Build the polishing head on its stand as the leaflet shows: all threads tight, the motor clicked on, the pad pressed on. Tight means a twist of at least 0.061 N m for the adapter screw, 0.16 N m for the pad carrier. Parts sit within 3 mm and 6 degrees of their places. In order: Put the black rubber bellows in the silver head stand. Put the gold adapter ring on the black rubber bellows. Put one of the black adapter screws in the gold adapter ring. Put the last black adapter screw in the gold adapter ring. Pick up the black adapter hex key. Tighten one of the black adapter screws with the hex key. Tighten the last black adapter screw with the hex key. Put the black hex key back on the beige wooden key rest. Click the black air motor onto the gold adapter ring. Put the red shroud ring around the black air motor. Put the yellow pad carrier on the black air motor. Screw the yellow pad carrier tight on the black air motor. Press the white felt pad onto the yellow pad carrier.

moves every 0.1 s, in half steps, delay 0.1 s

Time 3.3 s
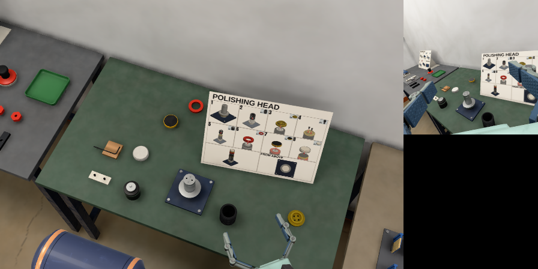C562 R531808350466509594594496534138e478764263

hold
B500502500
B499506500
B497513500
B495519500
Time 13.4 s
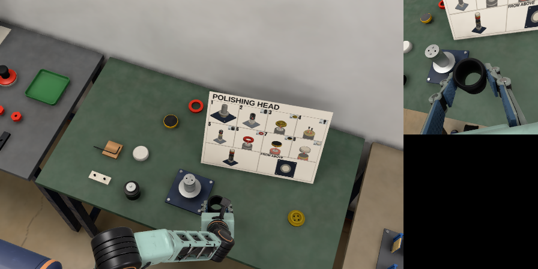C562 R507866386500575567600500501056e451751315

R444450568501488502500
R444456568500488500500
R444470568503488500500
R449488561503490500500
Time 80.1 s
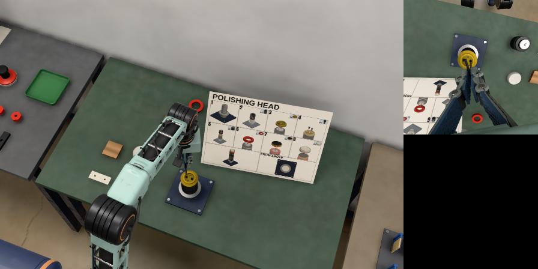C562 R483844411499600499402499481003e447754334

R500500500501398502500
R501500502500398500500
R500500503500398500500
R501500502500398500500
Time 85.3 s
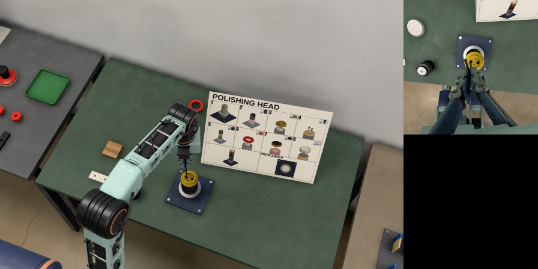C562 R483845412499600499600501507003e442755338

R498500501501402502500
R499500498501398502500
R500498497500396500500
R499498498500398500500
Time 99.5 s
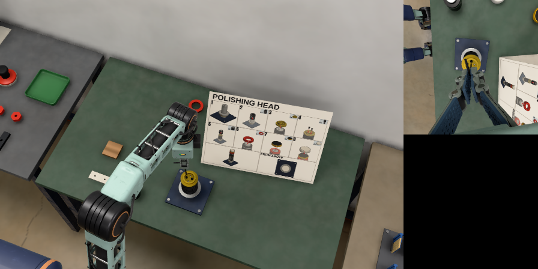C562 R483844412499600499494501600003e443754336

R500500500500498500500
hold
R500502500500500500500
R502512499
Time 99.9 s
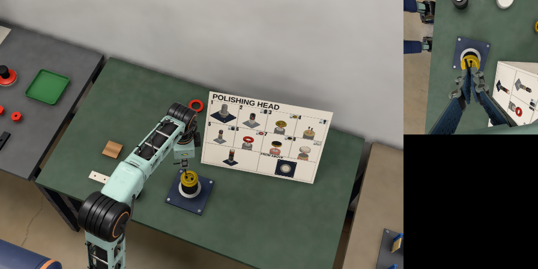C562 R483844412499600499488501599003e444754336

R502524499
R502524499
R500518500
R500512500
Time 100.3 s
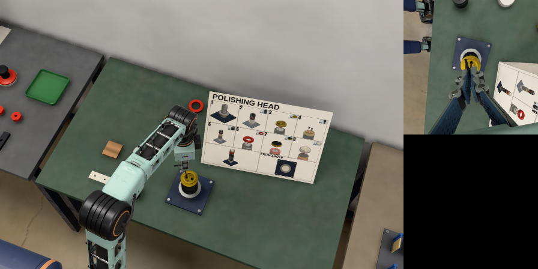C562 R483848411499600499488501599003e444754337

R501508502
R500508500
R500508500500508500500
R500506500500540500500
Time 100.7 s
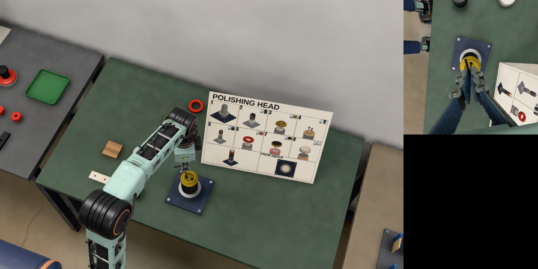C562 R483850412499600499488501599003e444755338

R501504502500574500500
R500504503500590500500
R501504504499594498500
R503504503499592498500
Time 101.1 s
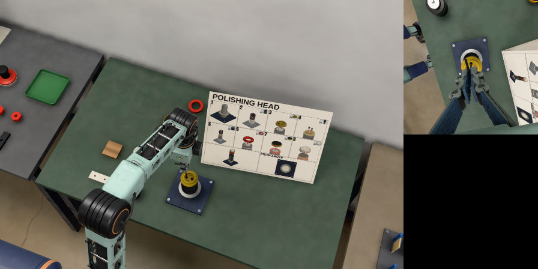C562 R483850412499600500535501594003e443755339

R501504502500588500500
R500504500500556500500
R500504500499520498500
hold
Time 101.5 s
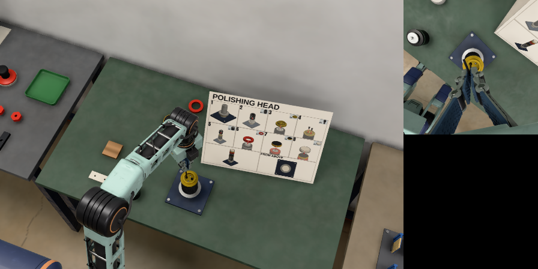C562 R483850412499600500580501560004e442755339

hold
R497502500498478501500
R497498500498458501500
R500490500500468500500
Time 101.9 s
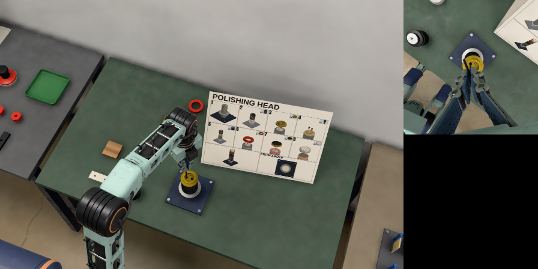C562 R483850412499600500577501564003e442755339

R503478497500486500500
R517468492500482500500
R531468488500466500500
R524480488500436500500
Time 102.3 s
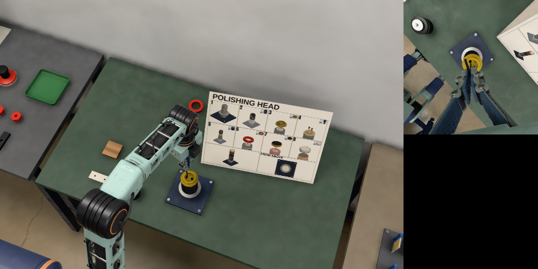C562 R485846412499600499563501578003e443755338

R506492495500410500500
R499500496500400500500
R500500497498396501500
R500500497498396501500
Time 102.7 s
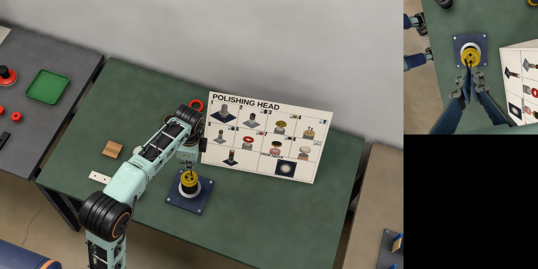C562 R488844410499600500507500600003e444754336

R500500497500398500500
R502500496501398502500
R503498497501398502500
R503498500500398500500
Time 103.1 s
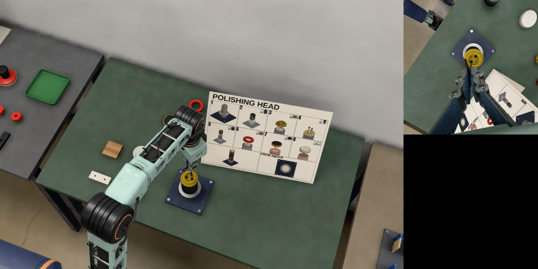C562 R488844409499600499434500575003e446754335

R503500500500396500500
R504500499500398500500
R504500499500396500500
R503500500500396500500
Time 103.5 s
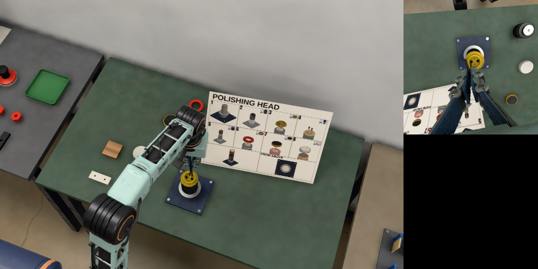C562 R489843409499600499400499506003e447754335

R501500502500398500500
R503500503500396500500
R504500502500398500500
R503500503501398502500
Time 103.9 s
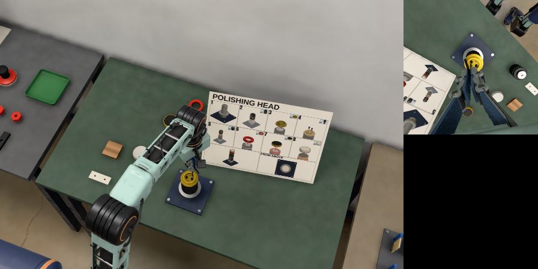C562 R489843409499600499425499434003e448754335

R500498503501406502500
R500498500500440500500
R500500500500478500500
hold
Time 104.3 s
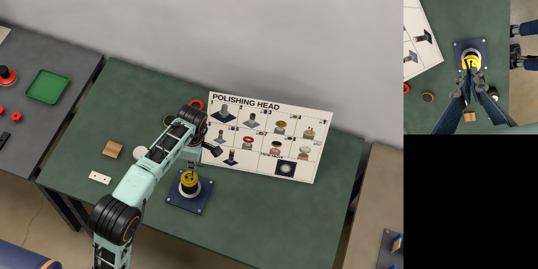C562 R489843410499600499480499402003e449754334

hold
R498512501500504500500
R496524501500508500500
R497526500
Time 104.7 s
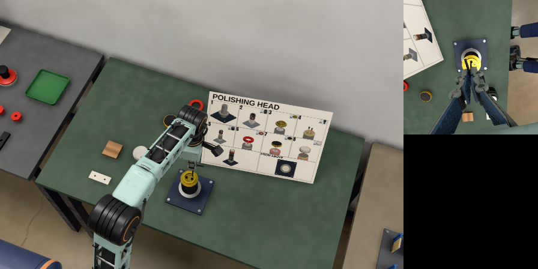C562 R489844410499600499481499402003e450754335

R500518500
R500512500
R500510500
R500508500
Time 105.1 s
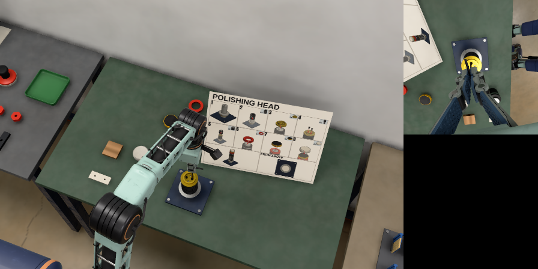C562 R489849410499600499478499402003e450755336

R500508500500508500500
R499504498500544500500
R499504498499582498500
R499504498499598498500
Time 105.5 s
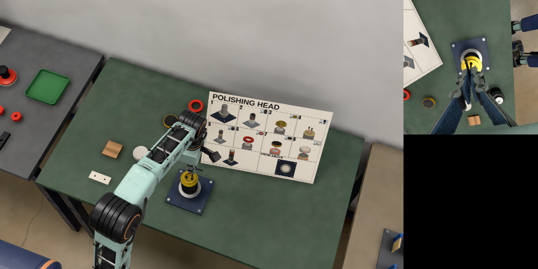C562 R489849410499600500464499407003e450755336

R497504497500600500500
R497504497500602500500
R497504500500604500500
R496504501498604501500
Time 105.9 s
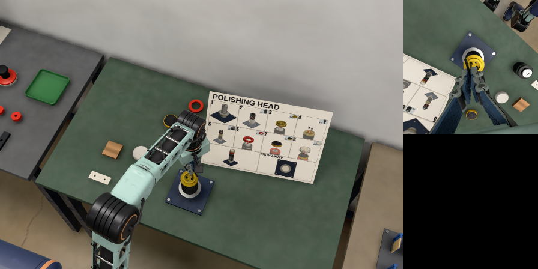C562 R489849409499600500410499456003e448755336

R496504501498602501500
R496504501500602500500
R496504501500604500500
R497504503500604500500
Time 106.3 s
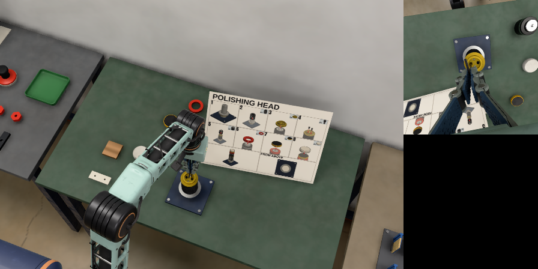C562 R488849409499600499405500531003e447755336

R497504503500602500500
R497504503500604500500
R497504503500602500500
R498504504500604500500
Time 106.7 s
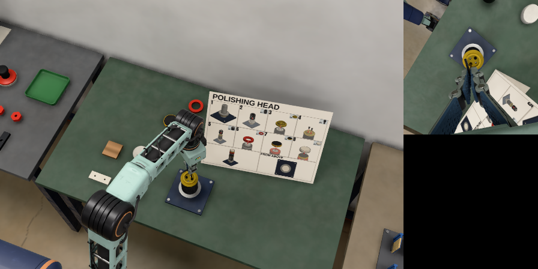C562 R488850410500600499446500584003e445755337

R498504504500602500500
R500504503501604502500
R500504503501602502500
R500504503500604500500
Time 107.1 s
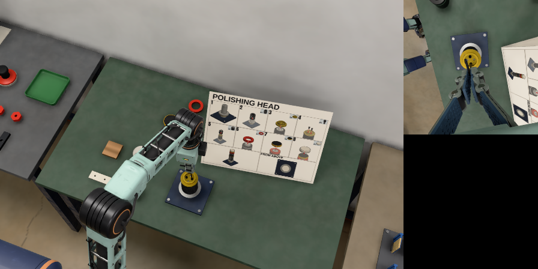C562 R488850410499600499530501595003e444755339

R501504504500604500500
R503504503500602500500
R503504503500602500500
R501504502500604500500
